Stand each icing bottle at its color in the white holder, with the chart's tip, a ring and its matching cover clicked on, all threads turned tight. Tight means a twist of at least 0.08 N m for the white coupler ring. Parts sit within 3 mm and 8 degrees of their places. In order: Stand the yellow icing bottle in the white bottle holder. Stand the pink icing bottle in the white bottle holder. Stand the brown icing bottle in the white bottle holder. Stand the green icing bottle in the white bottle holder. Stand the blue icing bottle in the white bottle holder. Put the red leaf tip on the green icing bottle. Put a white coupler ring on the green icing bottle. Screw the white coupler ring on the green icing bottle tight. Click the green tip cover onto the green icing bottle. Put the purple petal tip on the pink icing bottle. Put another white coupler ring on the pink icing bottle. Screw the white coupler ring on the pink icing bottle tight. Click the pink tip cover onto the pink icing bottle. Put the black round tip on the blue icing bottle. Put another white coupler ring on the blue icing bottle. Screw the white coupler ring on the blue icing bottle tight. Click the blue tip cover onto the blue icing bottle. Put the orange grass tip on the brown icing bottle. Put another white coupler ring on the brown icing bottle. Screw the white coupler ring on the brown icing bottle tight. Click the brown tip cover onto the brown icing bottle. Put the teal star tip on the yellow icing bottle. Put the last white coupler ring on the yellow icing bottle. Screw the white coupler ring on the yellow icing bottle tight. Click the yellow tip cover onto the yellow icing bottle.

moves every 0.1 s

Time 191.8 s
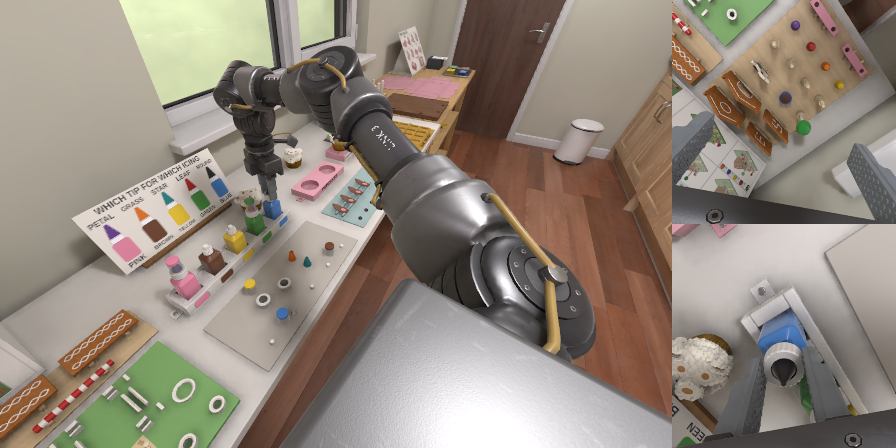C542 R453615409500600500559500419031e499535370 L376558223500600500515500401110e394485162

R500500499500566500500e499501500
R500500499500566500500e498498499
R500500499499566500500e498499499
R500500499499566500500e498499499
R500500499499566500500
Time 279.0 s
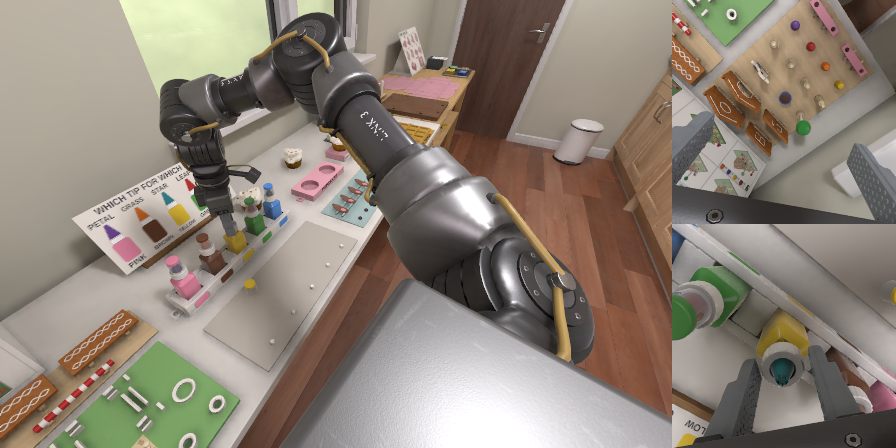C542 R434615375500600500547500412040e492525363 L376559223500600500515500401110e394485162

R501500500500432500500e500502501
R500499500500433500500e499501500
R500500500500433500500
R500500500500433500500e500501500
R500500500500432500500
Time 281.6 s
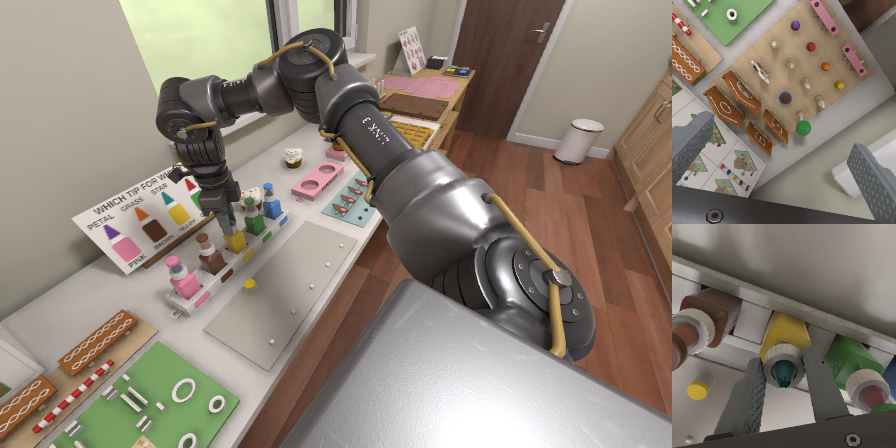C542 R434615375500600500491500600031e493529365 L376558223500600500515500401110e394485162

R500501499500566500500e501499500
R500501499500567500500
R500501499500567500500e502499500
R501501499499567500500e501500500
R500501500499567501500e501498500
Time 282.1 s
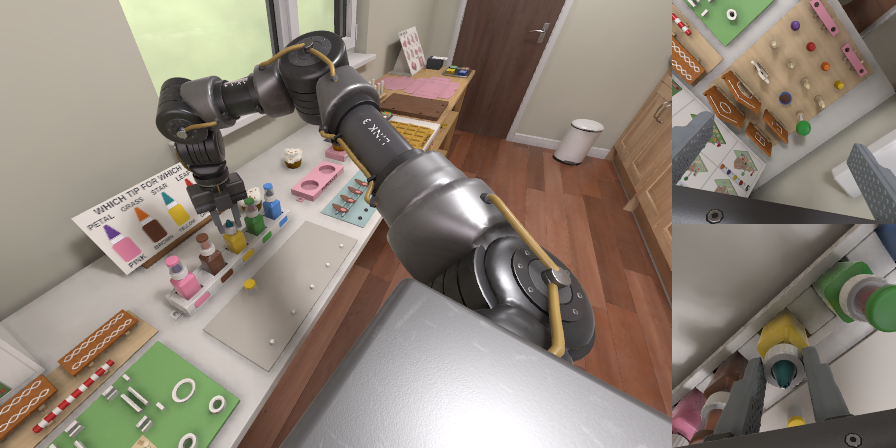C542 R434615375500600500589500545031e493529365 L376558223500600500515500401110e394485162

R500501500500567500500e500500500
R500501500500568500500e500500500
R500501499500567500500e499499499
R501501499499567500500
R501501499499567500500e499501500
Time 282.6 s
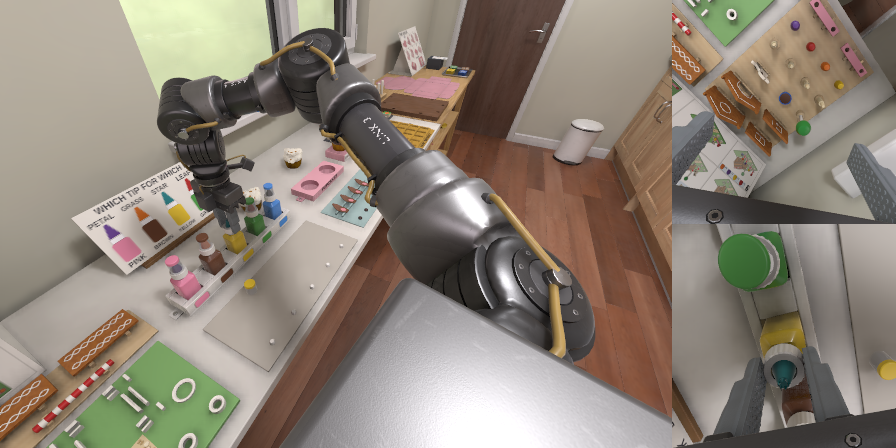C542 R434615375500600501581501441031e493529365 L376558223500600500515500401110e394485162

R501501500499567500500
R500501500499566499500e498498498
R500500500499567499500
R500500499499567500500e497496498
R500500499500568500500
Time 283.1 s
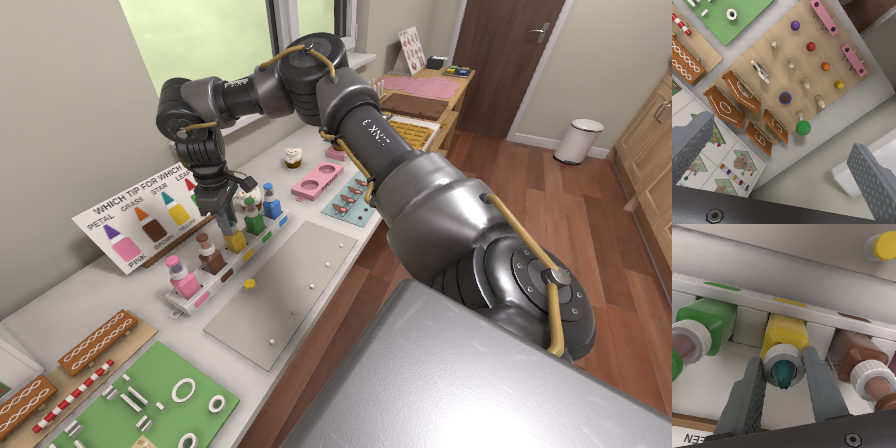C542 R434616375500600500485500401031e493530365 L376558223500600500515500401110e394485162

R500500499500567500500e500500500
R500500499500554500500e500501500
R500500500499531500500
hold
hold
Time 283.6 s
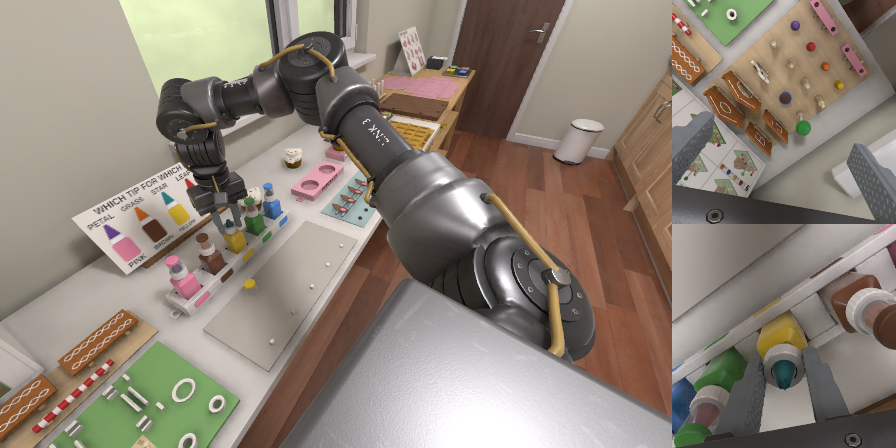C542 R434616375500600500424500435031e493530365 L376558223500600500515500401110e394485162

hold
R500500499500500500510
R500500499500500500509
hold
R500500500
R500500501500487500500
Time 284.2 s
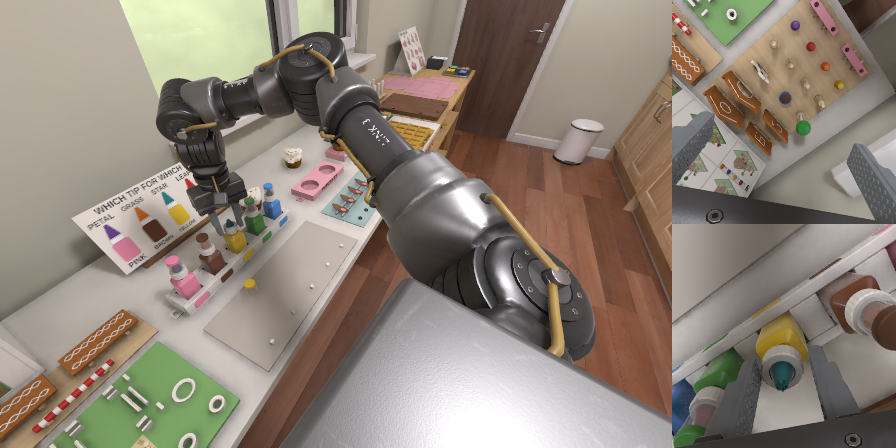C542 R434616375500600500424500435040e493530365 L376558223500600500515500401110e394485162

R500500500500464500500
R500499500500444500500e499487495
R501500500500434500500
R501500500500433500500
R500500500500433500500e500495498
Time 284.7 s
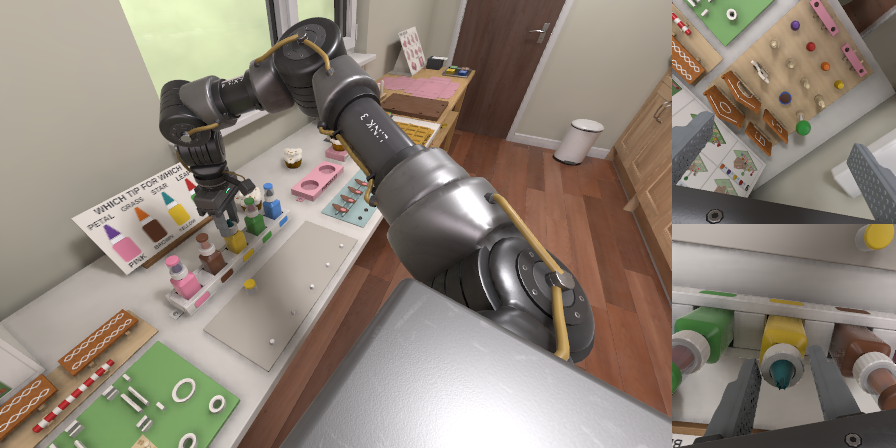C542 R435616375500600500497500400040e492526364 L376558223500600500515500401110e394485162

R500499500500434500500e501501501
R500500500500433500500
R500500500500432500500e502501501
R500500500500433500500e500501500
R500499500500433500500
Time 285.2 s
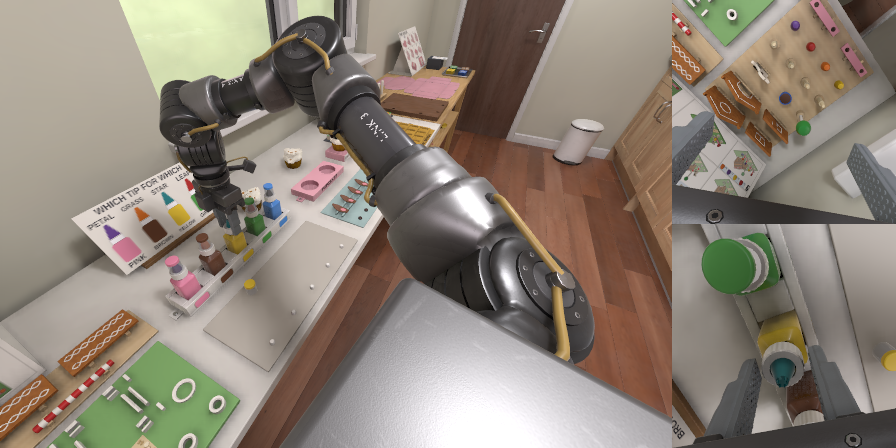C542 R434616375500600500581500442040e492526363 L376559223500600500515500401110e394485162

R500500500500434500500e500500500
R500500500500433500500
R500500500500433500500e502503502
R500500500500433500500
R500500500500433500500e501501501
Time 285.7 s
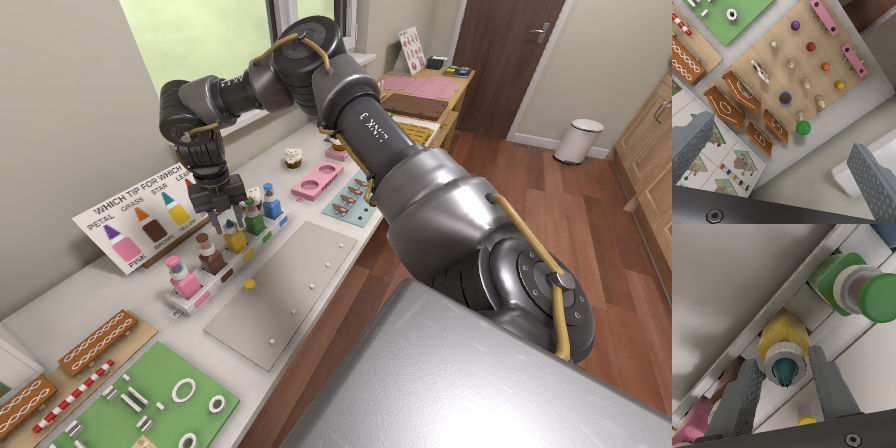C542 R434616375500600500584500554040e492526363 L376558223500600500515500401110e394485162

R500500500500433500500e501502501
R500499500500433500500
R500500500500433500500e501500500
R500499500500433500500e501499500
R501500499500433500500e501501501
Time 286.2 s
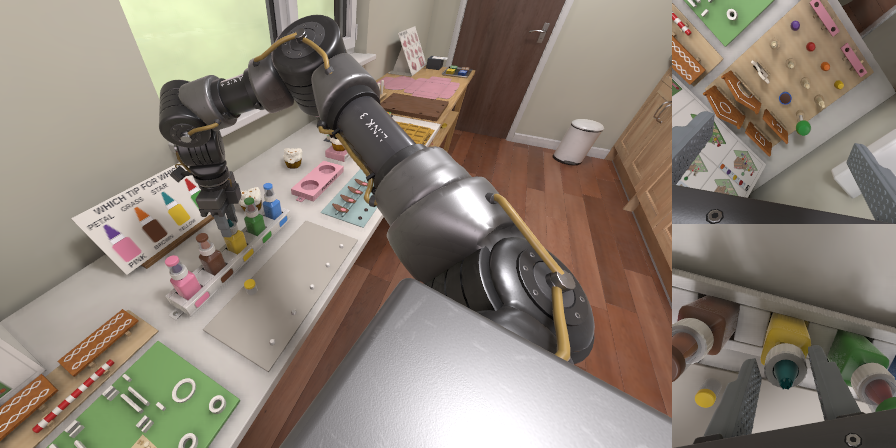C542 R434616375500600500490500599040e492525363 L376558223500600500515500401110e394485162

R500500500500433500500e500500500
R500500500500446500486
R500500500500469500500
hold
hold
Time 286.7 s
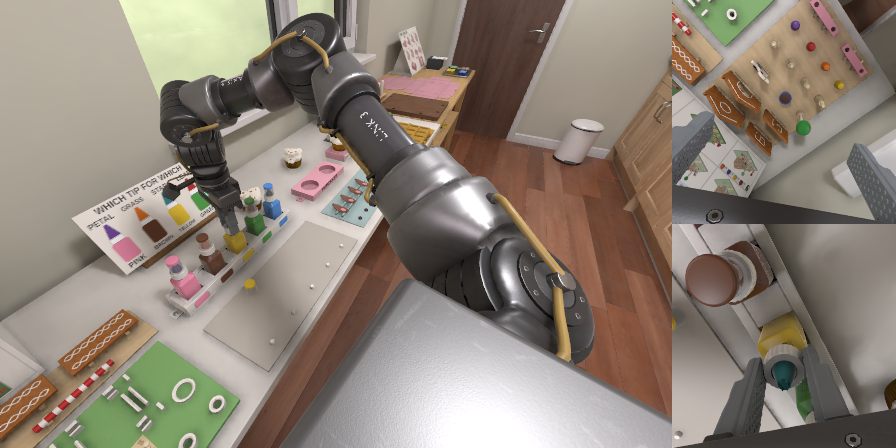C542 R434616375500600500428500569031e492525363 L376558223500600500515500401110e394485162

R500500500500514500500
R500500500500537500495
R500500500500557500500
R500500500500565500500
R501500500499567500500e502510504
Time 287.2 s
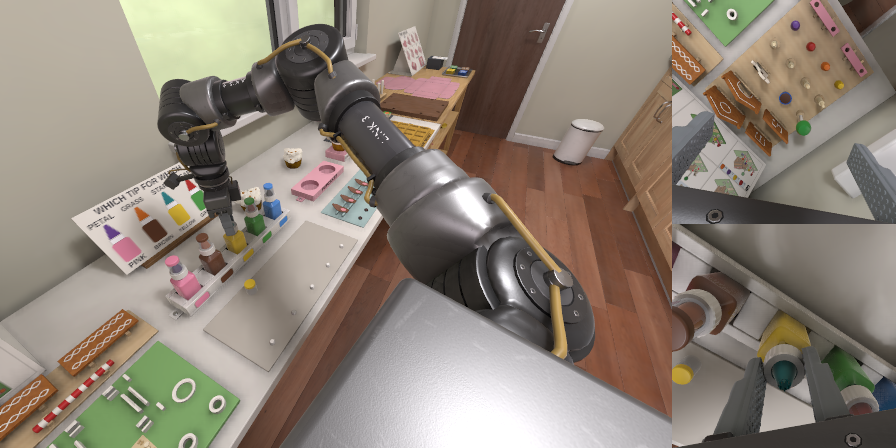C542 R434616375500600501480499598031e492528365 L376558223500600500515500401110e394485162

R501500499499567500500e501507503
R501500499500567500500e502501501
R500500499500567500500e500500500
R500500499500567500500e499499499
R500501499500567500500e499501500
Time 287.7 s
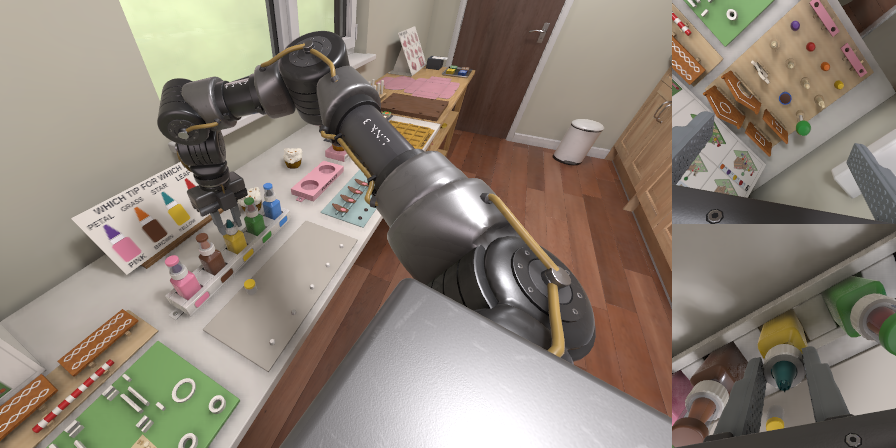C542 R434616375500600500578500563031e493530365 L376558223500600500515500401110e394485162

R500501500500567500500e500500500
R500501500500567500500e500500500
R500501500499567500500e500500500
R500501500500567500500e499499499
R500500499500567500500
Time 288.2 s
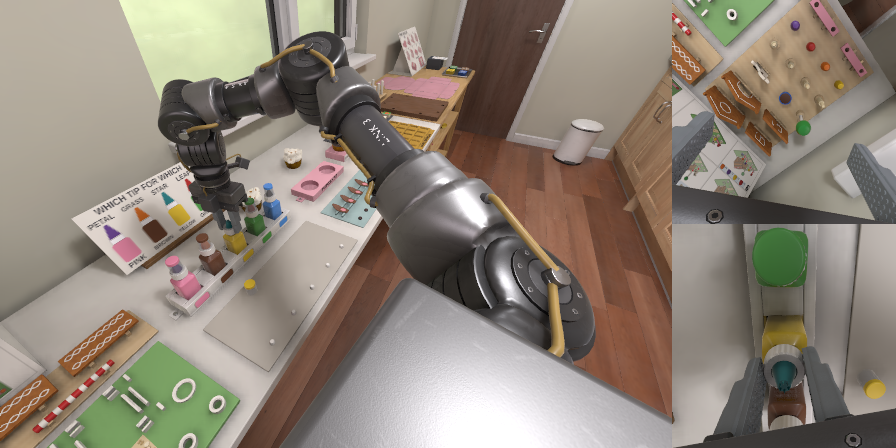C542 R434616375500600500592500460031e493530365 L376559223500600500515500401110e394485162

R500500499500567500500e500500500
R501500500499567500500
R501501500499566500500e499498499
R501500499499567500500e499499499
R500500499500567500500e499497498
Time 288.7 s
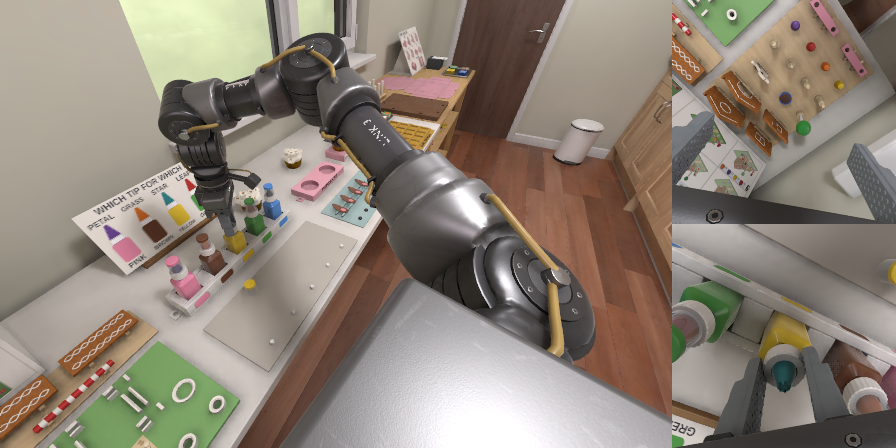C542 R434616375500600500518500402031e493530365 L376559223500600500515500401110e394485162

R500500499500568500500e500501500
R500500500499567500500e500500500
R500500500499554500500
R500500500499530500500
R500500499500511500500
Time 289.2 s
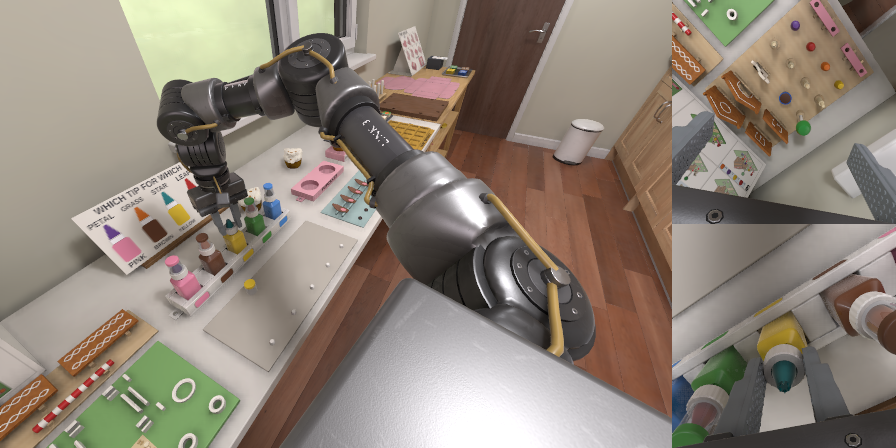C542 R435616375500600500427500432031e492531365 L376558223500600500515500401110e394485162

hold
hold
R500500500500499500510
R500500500500499500509
hold
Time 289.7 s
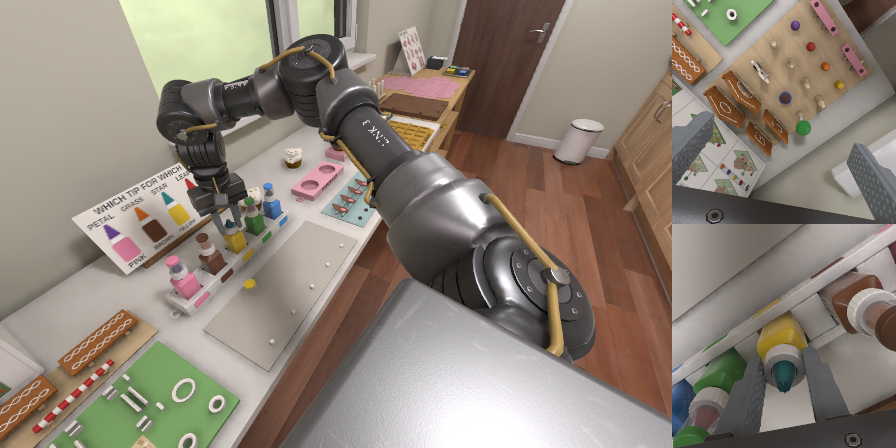C542 R434616375500600500424501435036e492531365 L376558223500600500515500401110e394485162

hold
R500500500500496500500
R500500500500476500500
R500500500500453500500e501490497
R500499499500438500500
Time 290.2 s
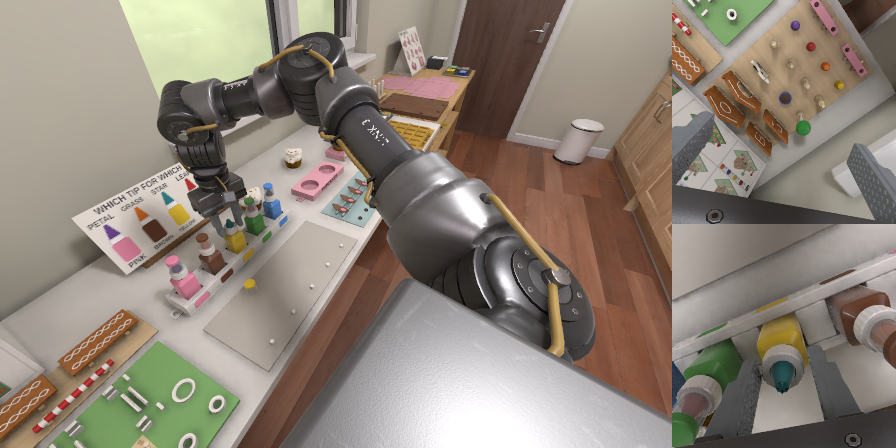C542 R434617375500600500446500416040e492529365 L376558223500600500515500401110e394485162

R500499499500434500500
R500499500500433500500
R500500500500432500500e499495498
R500500500500432500500e500499500
R500500500500433500500e500502501
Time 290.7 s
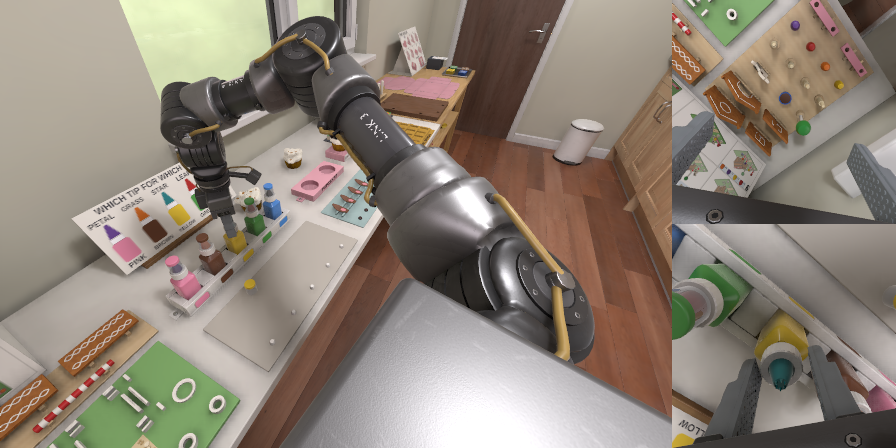C542 R434617375500600500550500413040e492526364 L376559223500600500515500401110e394485162

R500500500500433500500
R500500500500433500500e500501500
R500500500500433500500e500501500
R501500500500433500500e500502501
R500500500500433500500e499501500
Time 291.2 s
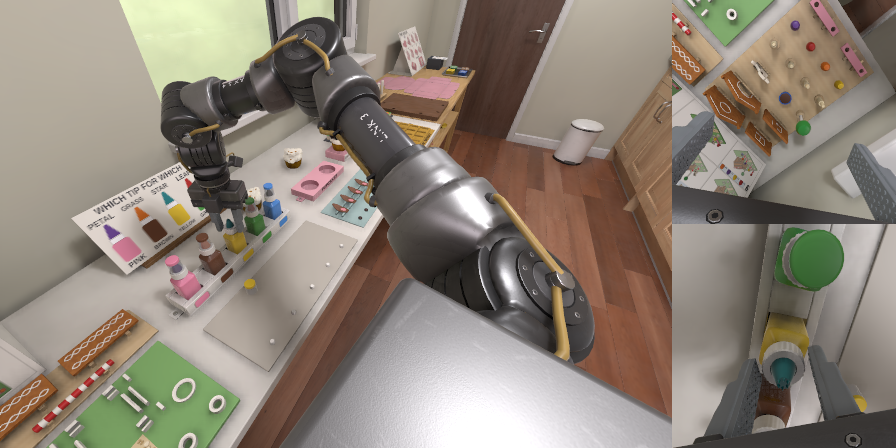C542 R434616375500600500600500504040e492526364 L376558223500600500515500401110e394485162

R500499500500432500500
R500500500500433500500e500501500
R500499500501433500500
R500500500500433500500e501502501
R500500500500433500500e501501501
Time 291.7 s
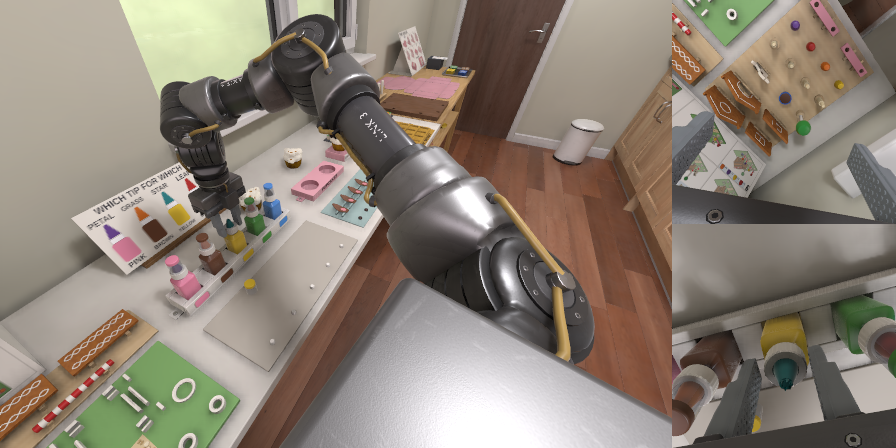C542 R434616375500600500541500591040e492525363 L376558223500600500515500401110e394485162

R501500500500433500500
R500500500500433500500e501501501
R500500500500433500500
R500500500500433500500e501502501
R500500500500432500500
